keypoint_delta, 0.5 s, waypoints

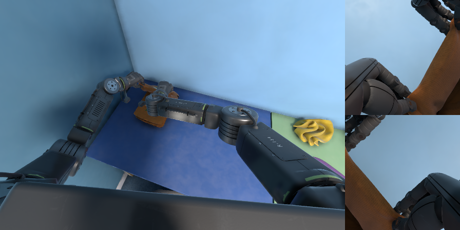R -37 547 491, 19 87 45, 9 -47 88, 2, tips 9 29 104, 18 43 106, 2 44 107, -10 40 103, -23 40 92. L -161 547 540, 19 87 45, -65 45 -61, 0, tips 16 -31 105, 18 -45 106, 4 -42 107, -11 -38 102, -23 -40 92. Base. Head 4 57. Camera 1497, 0 84 54, 100 0 0

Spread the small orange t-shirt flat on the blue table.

R493514480499500501498505493t509539477i496475486m502485491r501494497l500500500 L494513480498503497498503497t502461477i496527485m500513492r500500500l500500500
